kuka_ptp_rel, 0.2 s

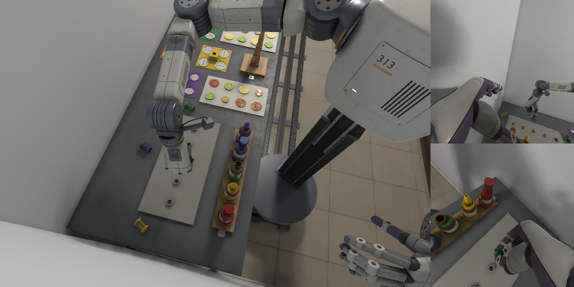R joints 61 64 -74 99 87 -69 -8, 474 -304 160, -39 -14 -91, 65 66 -38, 0, tips 14 37 124, 18 59 126, 6 45 63, -10 43 56, -22 42 51. L joints 15 24 8 131 85 -75 24, 424 113 414, -9 -85 -52, -85 34 -41, 96, tips 15 11 123, 21 -104 125, 4 -104 125, -13 -105 122, -28 -103 103. Torso joints 852. Base. Camera 662 -72 860, -37 -27 -89, -67 74 5

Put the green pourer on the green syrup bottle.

R: PTP_REL {A1 -2.77, A2 -0.55, A3 2.67, A4 -2.65, A5 14.64, A6 -2.79, A7 -9.04}
R: GRIP(0.0)
R: SET_thumb({thumb_x 2.1, thumb_y 0.1, thumb_z -0.5})
R: SET_index({index_x -0.3, index_y 0.9, index_z 0.7})
L: PTP_REL {A1 -0.06, A2 0.02, A3 0.08, A4 0.09, A5 0.06, A6 -0.01, A7 0.01}
